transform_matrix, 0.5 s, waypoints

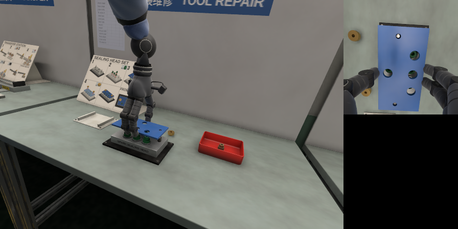R 509 -630 89, 0 0 -100, -99 17 0, 87, tips 0 -55 177, 15 54 178, -15 55 178. Base. Camera 10 -823 351, 92 15 -37, 21 -97 11
matrix: -0.168 -0.986 0.003 0.509 -0.986 0.168 -0.003 -0.630 0.003 -0.004 -1.000 0.089; gripper: 0.087; thumb: 0.000 -0.055 0.177; index: 0.015 0.054 0.178; middle: -0.015 0.055 0.178
base: 0.000 0.000 0.000

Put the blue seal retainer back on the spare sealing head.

matrix: -0.169 -0.986 0.003 0.509 -0.986 0.169 -0.003 -0.630 0.003 -0.003 -1.000 0.076; gripper: 0.072; thumb: 0.000 -0.020 0.170; index: 0.015 0.025 0.174; middle: -0.015 0.025 0.174
